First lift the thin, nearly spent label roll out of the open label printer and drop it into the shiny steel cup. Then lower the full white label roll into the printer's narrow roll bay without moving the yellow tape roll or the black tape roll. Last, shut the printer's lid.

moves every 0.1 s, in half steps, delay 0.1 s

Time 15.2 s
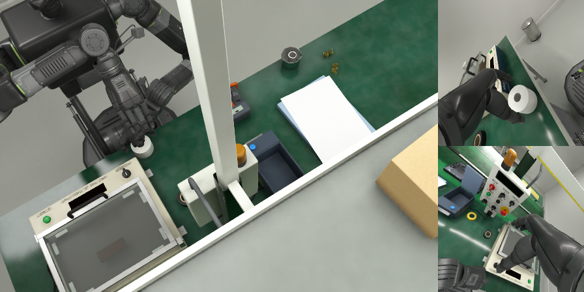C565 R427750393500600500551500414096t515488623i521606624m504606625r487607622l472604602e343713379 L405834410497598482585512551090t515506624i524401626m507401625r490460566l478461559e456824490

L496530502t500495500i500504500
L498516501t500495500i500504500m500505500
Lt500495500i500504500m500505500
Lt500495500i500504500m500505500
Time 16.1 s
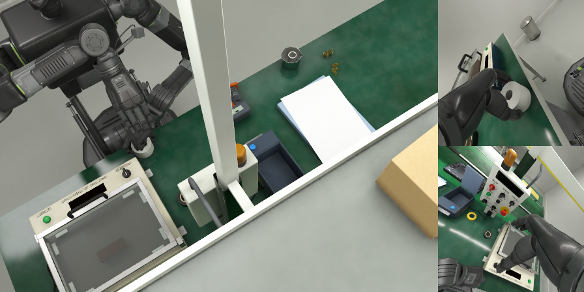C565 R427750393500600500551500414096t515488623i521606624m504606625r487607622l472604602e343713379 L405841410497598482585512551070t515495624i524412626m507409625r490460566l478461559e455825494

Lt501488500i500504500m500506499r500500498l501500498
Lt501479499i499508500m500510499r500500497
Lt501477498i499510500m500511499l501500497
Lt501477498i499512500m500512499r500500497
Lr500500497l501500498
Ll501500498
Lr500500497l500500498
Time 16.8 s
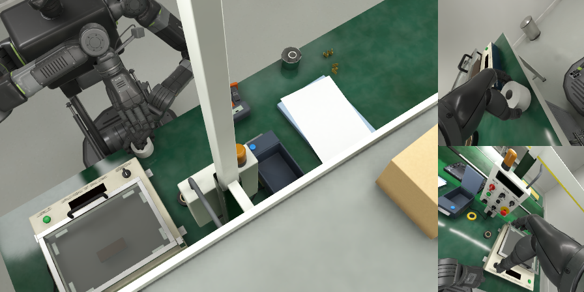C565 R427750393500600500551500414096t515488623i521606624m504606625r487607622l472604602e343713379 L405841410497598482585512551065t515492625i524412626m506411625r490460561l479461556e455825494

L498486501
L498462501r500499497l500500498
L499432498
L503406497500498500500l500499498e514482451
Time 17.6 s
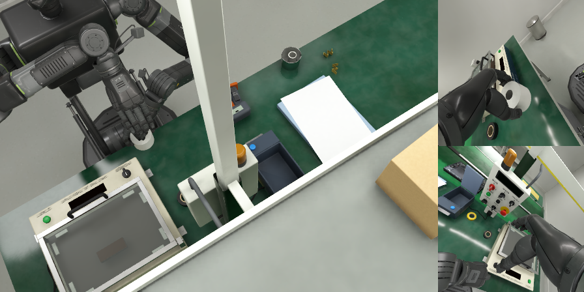C565 R427750393500600500551500414096t515488623i521606624m504606625r487607622l472604602e343713379 L412820408498598482581512557065t515492625i524413626m506411625r490459557l478460552e460820485

L607484471500466500500
L609488471499466498500
L607490471499468498500r499498499
L609490471499466498500e516486508
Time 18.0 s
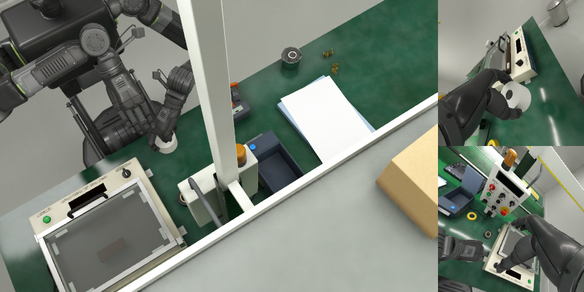C565 R427750393500600500551500414096t515488623i521606624m504606625r487607622l472604602e343713379 L434816402502598482566513574065t515492625i524413626m506411625r490458556l478459551e466815488

L609490471499466498500
L607488471499466498500
L610488472499466498500
L607488471499466498500
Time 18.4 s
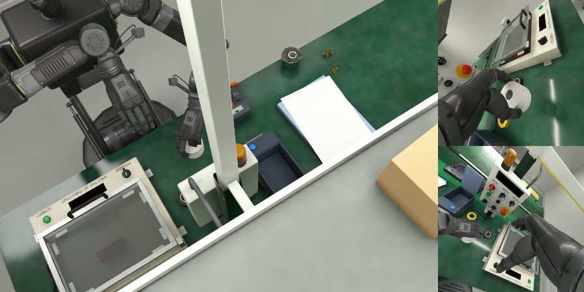C565 R427750393500600500551500414096t515488623i521606624m504606625r487607622l472604602e343713379 L456815396506598483547512587065t515492625i524413626m506411625r489457556l478459551e470812489

L609488471499466498500
L607488471499466498500
L609488471499466498500
L609488471499466498500
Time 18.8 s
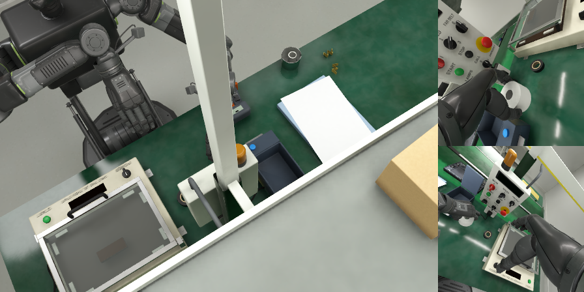C565 R427750393500600500551500414096t515488623i521606624m504606625r487607622l472604602e343713379 L478814390510598485526512596065t515492625i524413626m506411625r489457556l478459551e473808486

L607488471499466498500
L607488471499466498500
L607488471499466498500
L606488469499466498500
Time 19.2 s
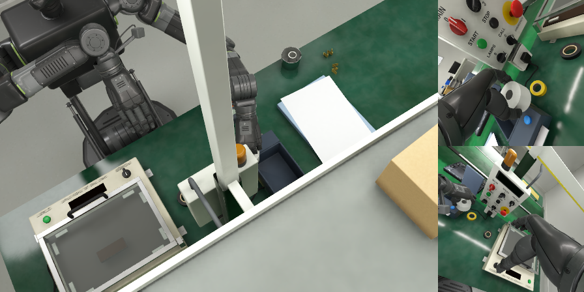C565 R427750393500600500551500414096t515488623i521606624m504606625r487607622l472604602e343713379 L500812384513598488503512599065t515492625i524413626m506411625r489457556l478459551e475803480

L597494473499468498500
L582504477499474498500
L554518484499482498500
L527526491499490498500
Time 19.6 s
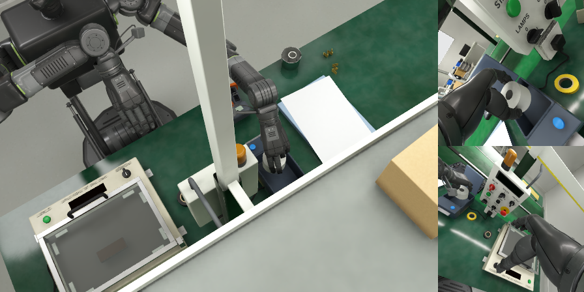C565 R427750393500600500551500414096t515488623i521606624m504606625r487607622l472604602e343713379 L519812379515598490483512598065t515492625i524413626m506411625r489457556l478459551e476797472

L507524497
L499512498
hold
hold
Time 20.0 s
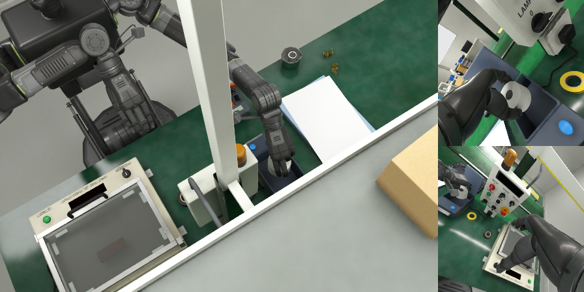C565 R427750393500600500551500414096t515488623i521606624m504606625r487607622l472604602e343713379 L522817379516598491481512597065t515492625i524413626m506411625r489457556l478459551e475797471

hold
hold
L496496502
hold
hold
L496496502
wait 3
L496516502
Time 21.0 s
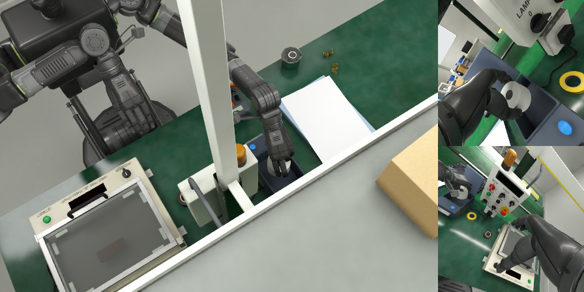C565 R427750393500600500551500414096t515488623i521606624m504606625r487607622l472604602e343713379 L521817379516598490481513597065t515492625i524413626m506411625r489457556l478459551e475797471

L496540502
L497562503
L498568501
L498566501
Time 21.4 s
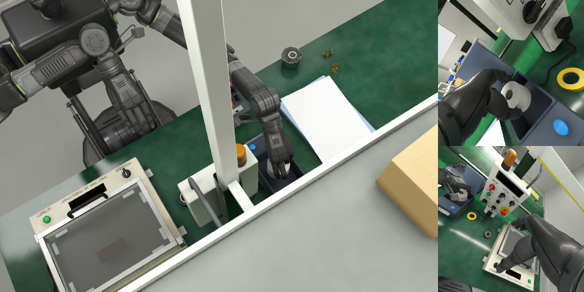C565 R427750393500600500551500414096t515488623i521606624m504606625r487607622l472604602e343713379 L521824379516598491481512597065t515492625i524413626m506411625r489457556l478459551e474800472

L496556502502500499500t502483499i499508500m500508500
L497540503t501494500i500503500m500503500
L496526502t500501500i500499500m500499500
L498512501t499501500i500499500m500499500
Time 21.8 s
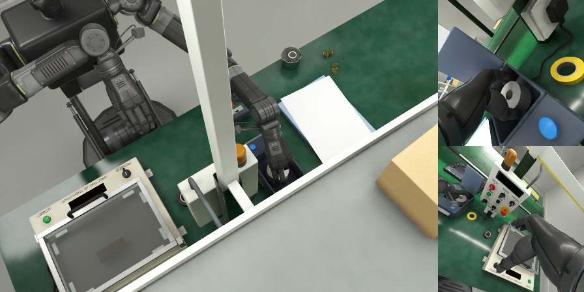C565 R427750393500600500551500414096t515488623i521606624m504606625r487607622l472604602e343713379 L521836379516598491481512597066t515493625i524412626m506411626r489457556l478459551e472804473

Lt499501500i500498500m500498500
Lt500502500i500498500m500498500
Lt500503500i500497500m500497500
Li500498500m500498500
Lt500503500r500502504l500500502
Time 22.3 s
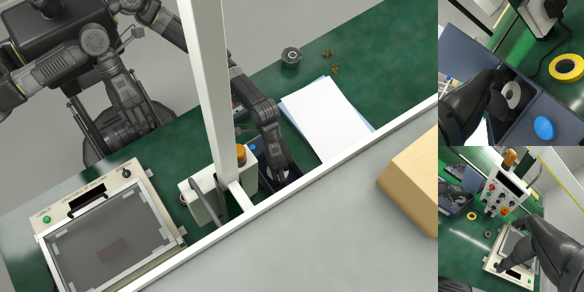C565 R427750393500600500551500414096t515488623i521606624m504606625r487607622l472604602e343713379 L521838379516598491481512597073t515496625i524409626m506408626r489457556l478459551e471804473

Lr500501503l500501503
Li500499500r500502507l501503504
Lr500500504l501502505
L496484502r500500504l500500503
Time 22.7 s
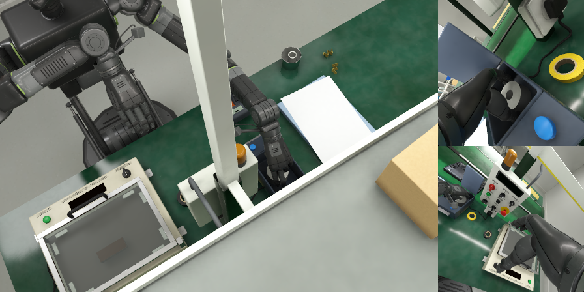C565 R427750393500600500551500414096t515488623i521606624m504606625r487607622l472604602e343713379 L521838379516598491481512597076t515499625i524408626m506407626r490459561l478461555e471804473

L496460502r500500502l500500503
L498426501r500500502
L500398500497498499500l501500502
L504384500492492501500r500500502
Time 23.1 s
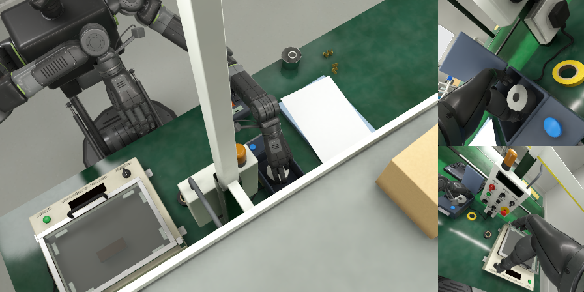C565 R427750393500600500551500414096t515488623i521606624m504606625r487607622l472604602e343713379 L521829379516598491481512597077t515499625i524408626m506407626r490459564l478461558e473803472

L511378500484482502500r500501501l501500501
L515380500480476504500
L517382499476472504500r500501501
L517390499476472504500
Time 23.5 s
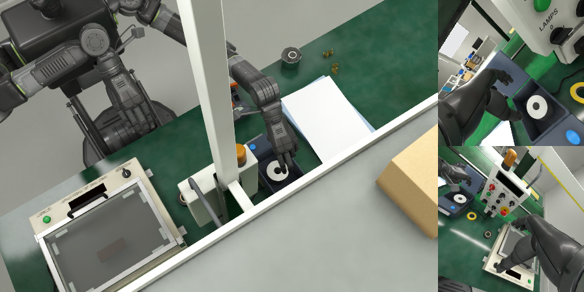C565 R427750393500600500551500414096t515488623i521606624m504606625r487607622l472604602e343713379 L524806379516597482469522592077t515499625i524408626m506407626r490459565l479461559e476797472

L515406500478474505500
L511426500484480502500
L506448500489486500500
L503468501494492500500
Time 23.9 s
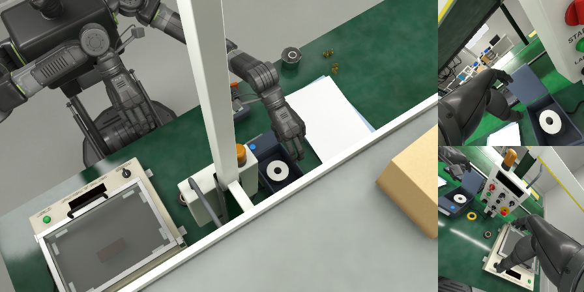C565 R427750393500600500551500414096t515488623i521606624m504606625r487607622l472604602e343713379 L527789378517594472454533582077t515499625i524408626m506407626r490460566l479461559e477793470

hold
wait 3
Lt500502500i499498500m500499500r500500501
Lt500506500i498493500m499496500r500502512l500501504
Lt500510499i498489499m498491500r499493537l501499526
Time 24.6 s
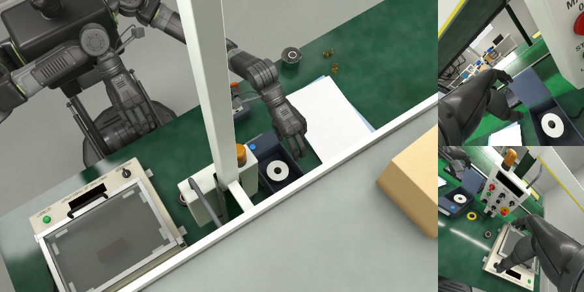C565 R427750393500600500551500414096t515488623i521606624m504606625r487607622l472604602e343713379 L528786378518594471452534581077t515499625i524407626m506407626r490460566l479461559e477792469

Lt500511499i498490499m498489500r496456554l497476546
Li498494499m498490500r498432542l492442540
Lr499441518l492440519
Lr501475501l496458498
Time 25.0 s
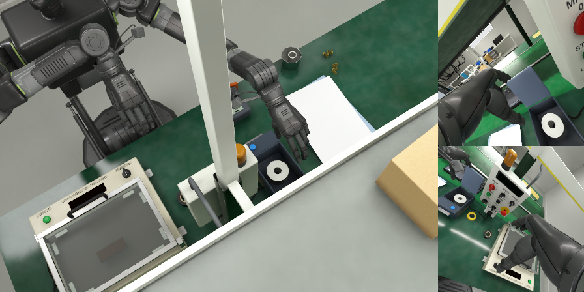C565 R427750393500600500551500414096t515488623i521606624m504606625r487607622l472604602e343713379 L528786378518594471452534581096t515511623i522395624m504396626r487425622l475440606e477792469

Lr500491498l500485495
Lr500496499l501494497
Ll500496498
hold
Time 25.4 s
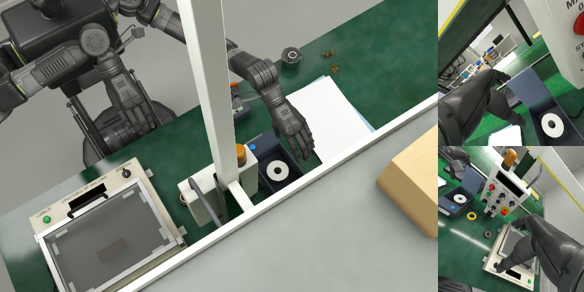C565 R427750393500600500551500414096t515488623i521606624m504606625r487607622l472604602e343713379 L528786378518594471452534581096t515512623i521395625m504393626r487395622l472398604e477792469

L500496494
L512496476
L525496451
L540498428
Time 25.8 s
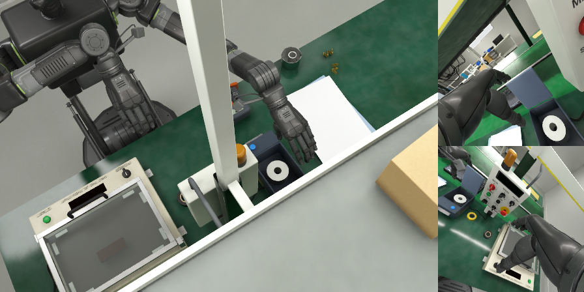C565 R427750393500600500551500414096t515488623i521606624m504606625r487607622l472604602e343713379 L530786375518594471452534581096t515512623i521395625m504393626r488393622l472395602e477791467

L545502419
L538518430
L526534453
L514550477
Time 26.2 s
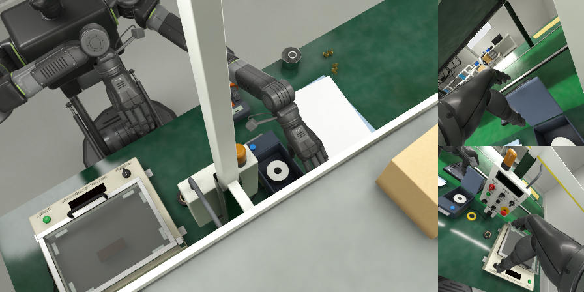C565 R427750392500600500551500414096t515488623i521606624m504606625r487607622l472604602e343713379 L538789361517594471452534581096t515512623i521395625m504393626r488393622l472395602e475779454

L504556494
L498554501
L495540504
L484516519
